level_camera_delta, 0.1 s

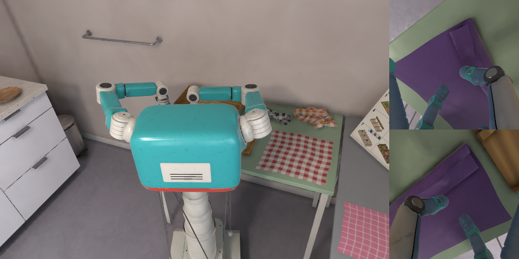R -76 1023 1304, 0 100 0, -32 1 -95, 24, tips 0 -19 123, 96 0 108, 0 19 123, -96 0 108. L -250 1020 1379, 0 100 0, 21 0 98, 23, tips 0 19 123, 96 0 109, 0 -18 123, -93 0 111. Base. Camera 1095, -6 62 78, 100 9 0

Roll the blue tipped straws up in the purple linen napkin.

R497501496500500500494t500504498i500500500m500495498r500500500 L499500496500500500499t500499500i500500500m500500500r497500497 B500500500
